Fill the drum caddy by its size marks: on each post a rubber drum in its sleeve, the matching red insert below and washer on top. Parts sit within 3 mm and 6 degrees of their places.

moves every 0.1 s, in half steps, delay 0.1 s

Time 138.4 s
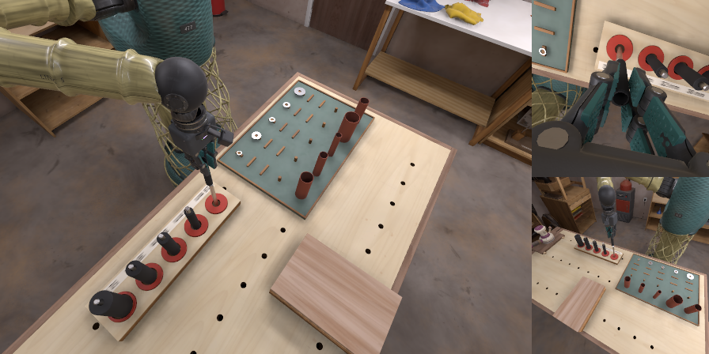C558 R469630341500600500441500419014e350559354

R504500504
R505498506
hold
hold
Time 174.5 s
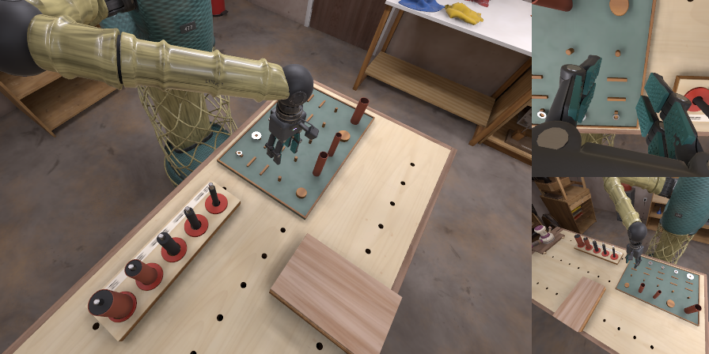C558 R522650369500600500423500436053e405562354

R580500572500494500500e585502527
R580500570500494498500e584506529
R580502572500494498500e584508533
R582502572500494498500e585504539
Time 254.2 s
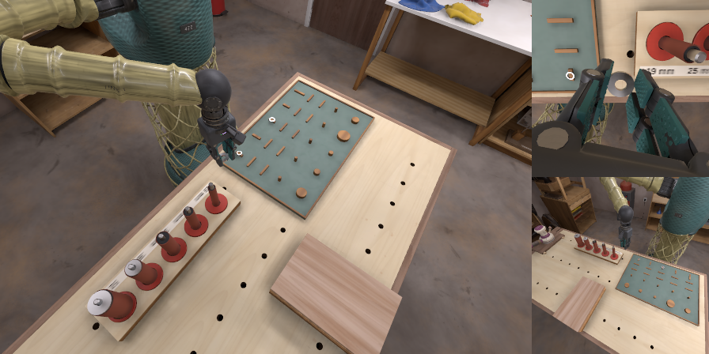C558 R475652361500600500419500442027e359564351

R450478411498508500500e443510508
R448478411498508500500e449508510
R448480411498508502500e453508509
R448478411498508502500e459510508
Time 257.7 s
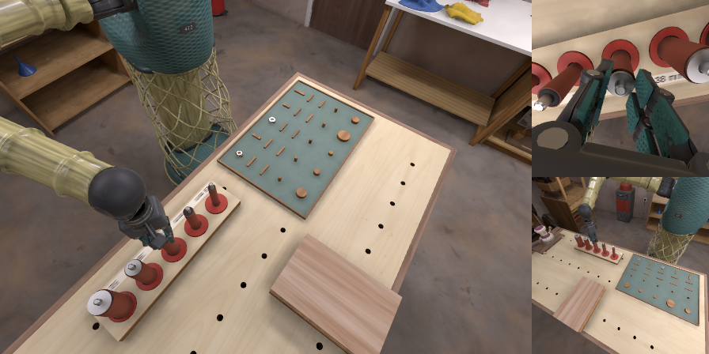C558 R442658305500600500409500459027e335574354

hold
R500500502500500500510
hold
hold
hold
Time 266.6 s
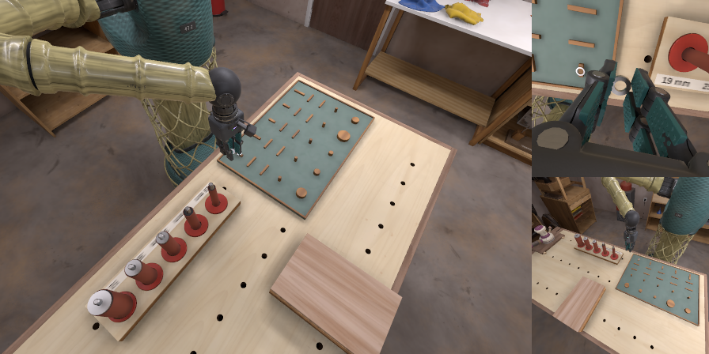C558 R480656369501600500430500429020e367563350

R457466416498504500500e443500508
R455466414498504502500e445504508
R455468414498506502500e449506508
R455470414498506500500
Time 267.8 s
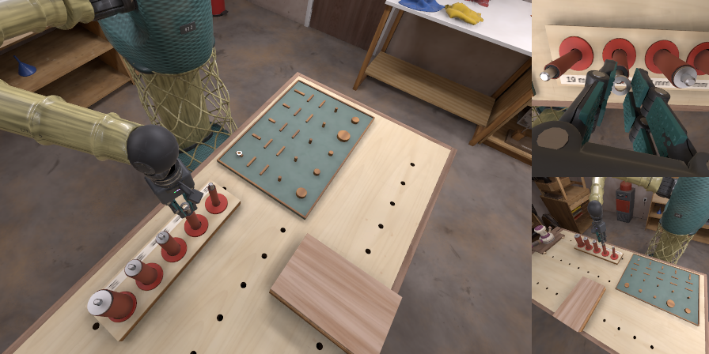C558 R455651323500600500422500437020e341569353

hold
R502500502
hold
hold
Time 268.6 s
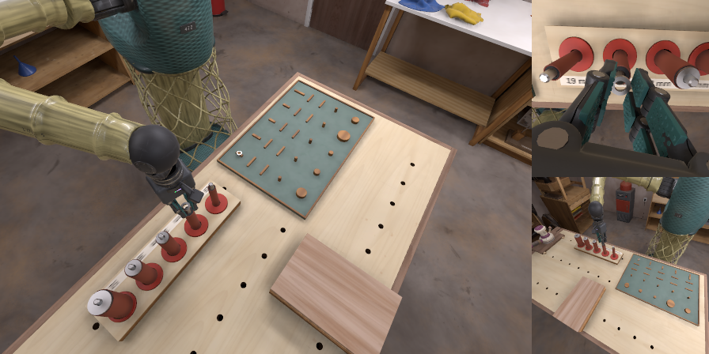C558 R456651323500600499422500437020e342569353

hold
R500504502
R500510502
R500514500
R502514500
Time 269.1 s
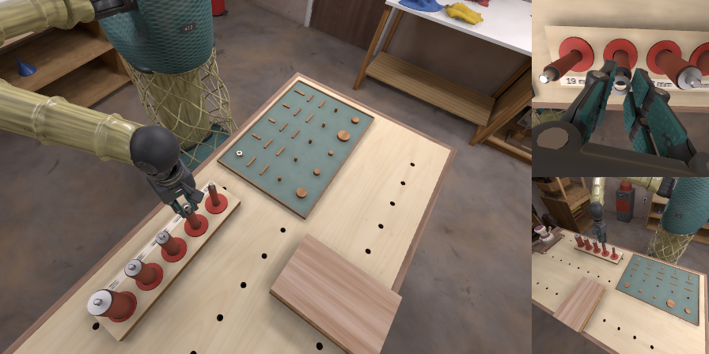C558 R456652324500600499422500437020e342569353

R502516502
R500518502
R500518502
R500516502
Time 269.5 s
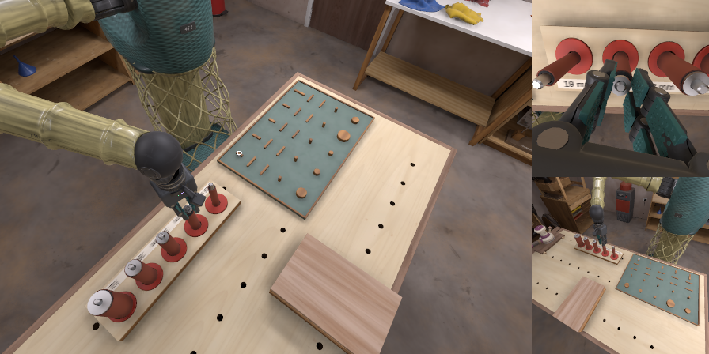C558 R456656323500600500422500437020e342570352

R500508500
hold
hold
hold
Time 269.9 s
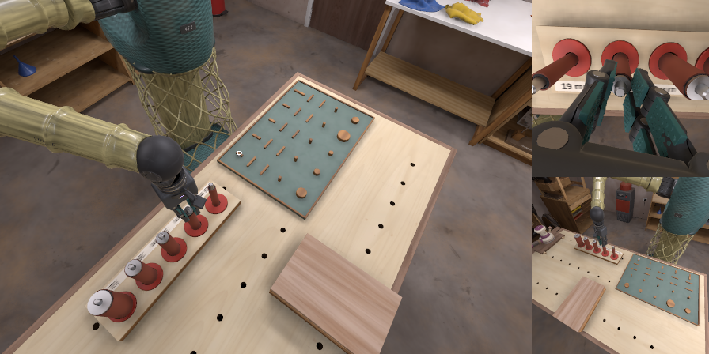C558 R456658323500600500422500437020e343571352

hold
hold
R500500500
hold
hold
R500500502500500500511
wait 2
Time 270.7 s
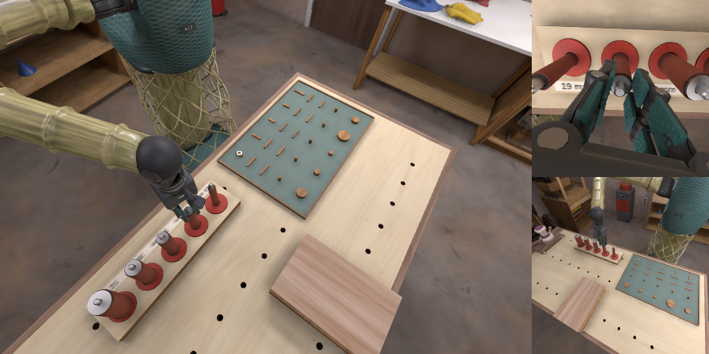C558 R456658323500600500422500437028e343571352

hold
R502496502
R502486500
R500474502e494496503
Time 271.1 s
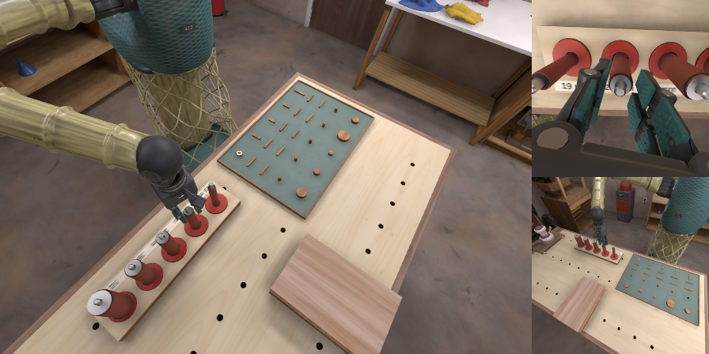C558 R456658323500600500422500437031e343571352

R503452512500498500500e494488505
R511440527500496500507e499478506
R526458556500494500500e510480503
R537486583500492502500e522486498
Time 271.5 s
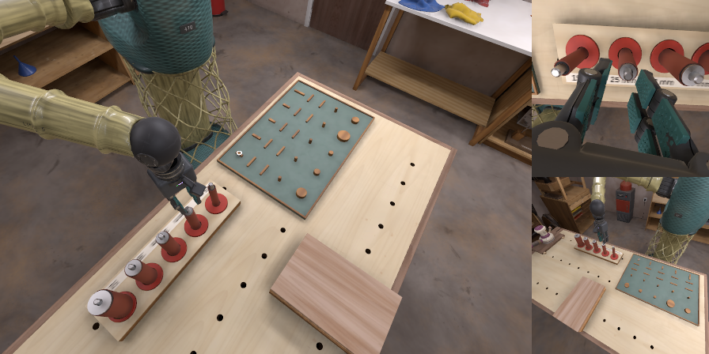C558 R457648327501600499423500436031e342568353

R540504594500492502500e530488495
R538510594500494500500e534490494
R538512594502494500500
R540512594502494500500
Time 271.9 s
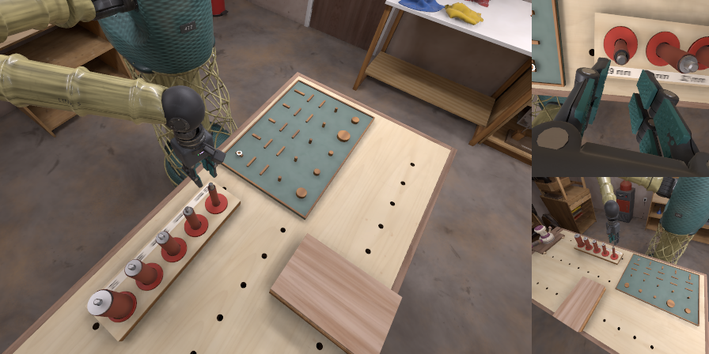C558 R466649348500600499427499432038e347565352

R542512594502494500500
R542514596502492500500e554492494
R540520592500492500500e555500492
R536530589500492500500
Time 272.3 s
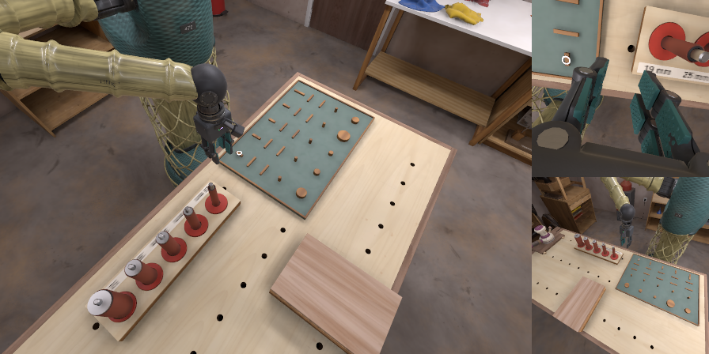C558 R475652369500600499431499428038e359562351

R535542587502492498500
R535552581502490498500
R529566567502490500500e567524491
R524580554500492500500e563538489
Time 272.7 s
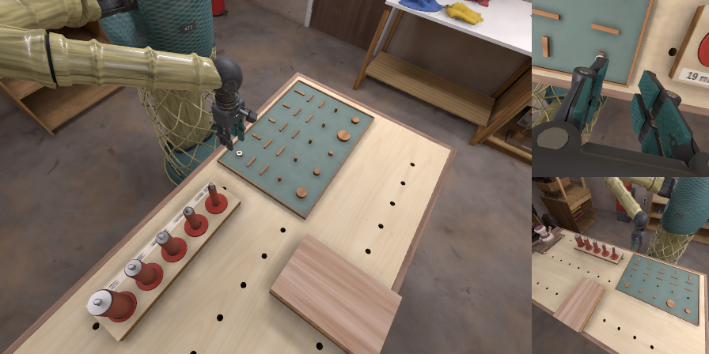C558 R482662387500600499436499423038e374561350

R516584537500494498500e549538491
R508578521502494498500e535538492
R503556510502496500500e521530494
R500534504500498500500e510522495
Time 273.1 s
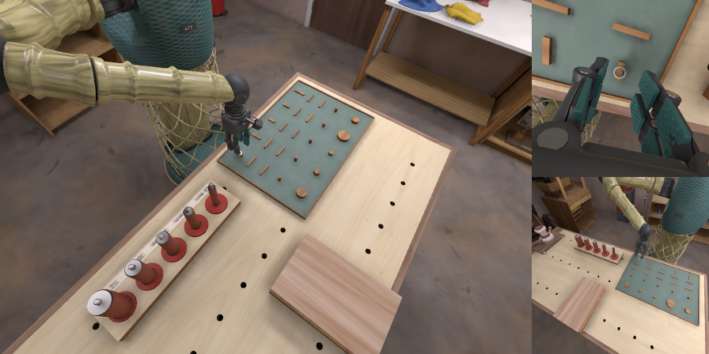C558 R485679394500600500440500420038e386569348

R500514500e502510498
R498504500
hold
hold
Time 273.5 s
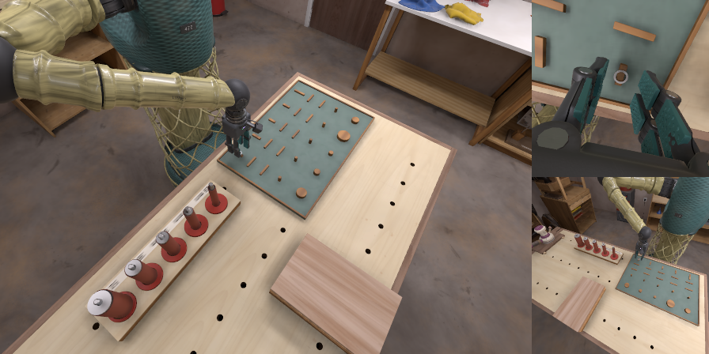C558 R485682394500600500440500420038e388572348

R502514500500498500500
R502526500
R500528500
R500524500
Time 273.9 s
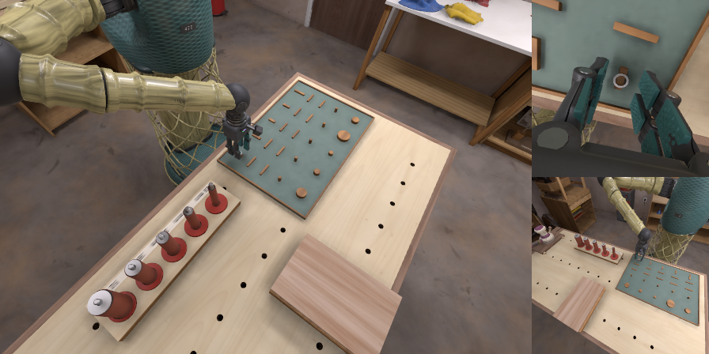C558 R486686394500600500441500419038e389574348

R500514500
hold
hold
R500500502500500500462
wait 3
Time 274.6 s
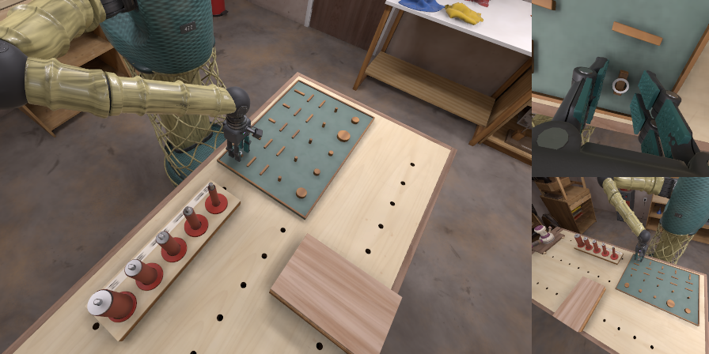C558 R486689394500600500441500419038e390575348

hold
hold
hold
hold
hold
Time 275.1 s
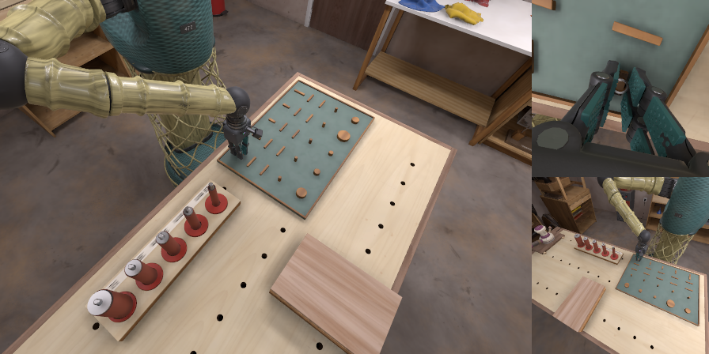C558 R486689394500600500441500419014e390575348

R500494500
R500486500e492498499
R500474500e490490501
R500466500e490484503
R502472502
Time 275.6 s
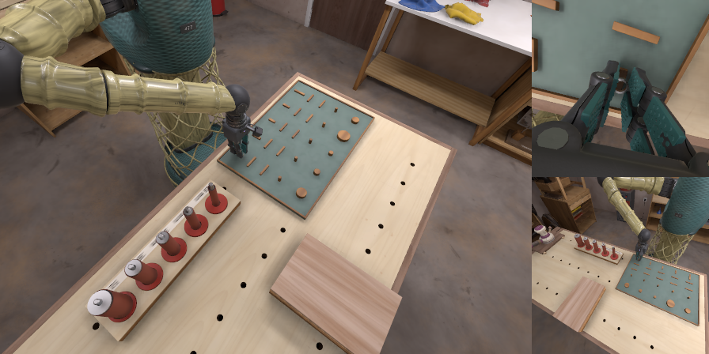C558 R485686394500600500441500419014e389574348

R502482502
R500492500
hold
hold
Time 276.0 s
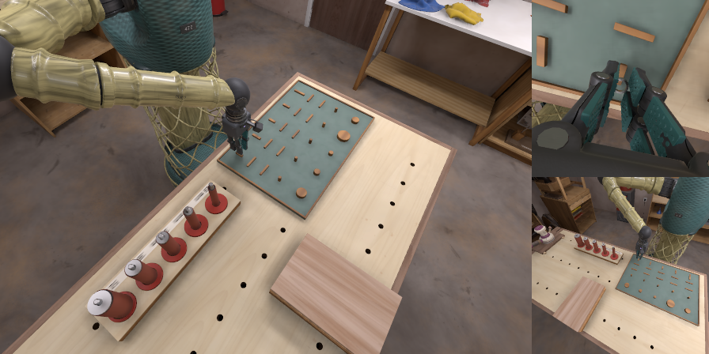C558 R486681394500600500441500419014e388571348

hold
R500488500
R500474498
R497452486e474480503
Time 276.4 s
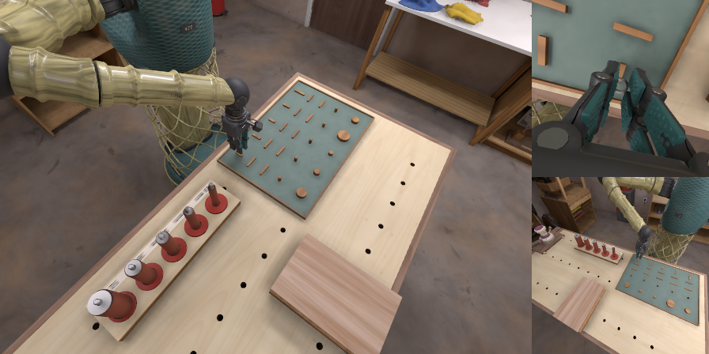C558 R485680394500600500441500419014e387571348

R491436471e456478503
R485434449
R478440430
R475450418
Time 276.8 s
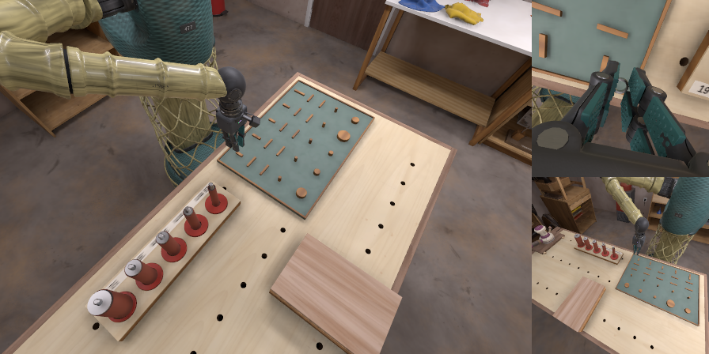C558 R483666385501600500441500419014e378566349

R473458412e434498503
R472462410e438504503
R472464410e446498506
R472464410e454496507
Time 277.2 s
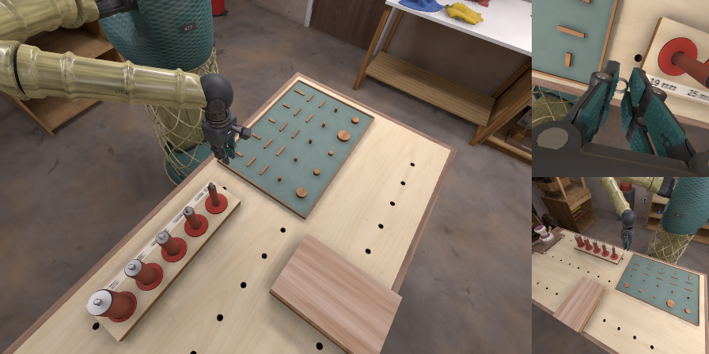C558 R477657365501600500441501419014e364564350

R473464412e456504505
R475468418
R478478430
R487496453498502500500
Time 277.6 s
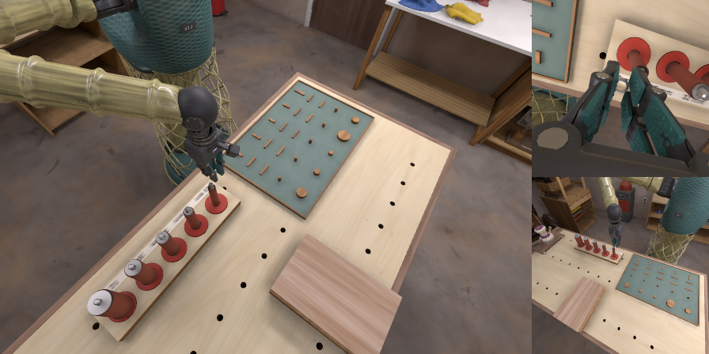C558 R471650346500600500441501419014e354565351

R496510478
R500512496
hold
R502500502
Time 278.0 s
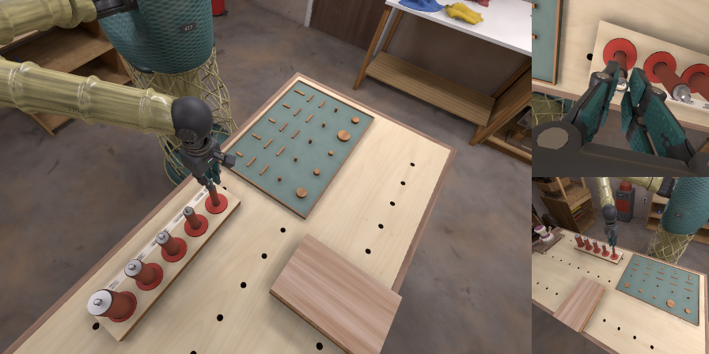C558 R469651342500600500440500420014e352565351

R502498502
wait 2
R500504502
R502510502
R502514502
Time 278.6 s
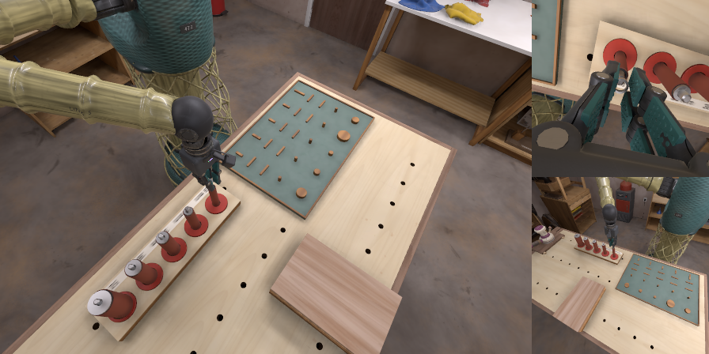C558 R469651342500600500440500420014e353565351

R500514502
R500516502
R500518502
R500520502e502514496
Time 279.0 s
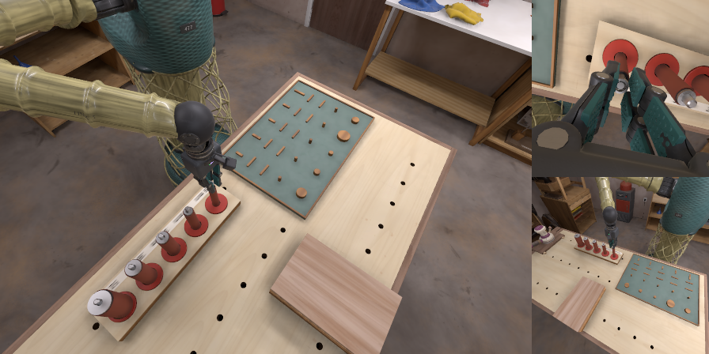C558 R469655342500600500440500420014e353566351

R500518502
R500510500
hold
hold
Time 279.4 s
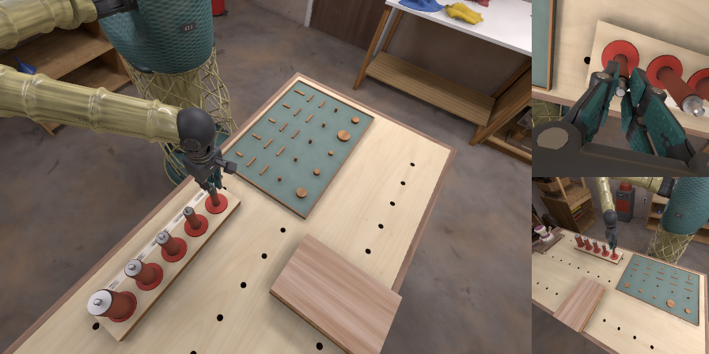C558 R469658342500600500440500420014e354568350

R500500502500500500511
hold
hold
hold
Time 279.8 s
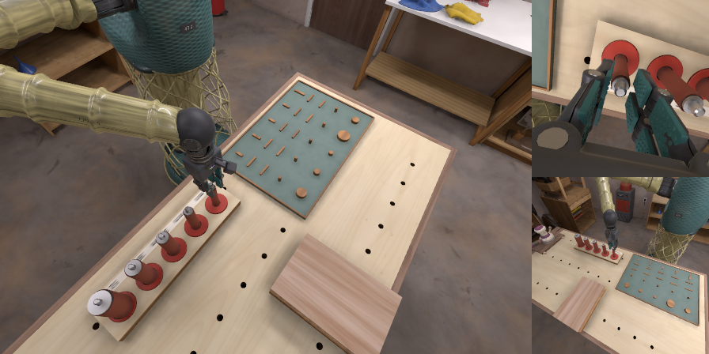C558 R469658342500600500440500420026e354569350

R502496502
R502488502
R500476500500500500540
R500452500500500500540
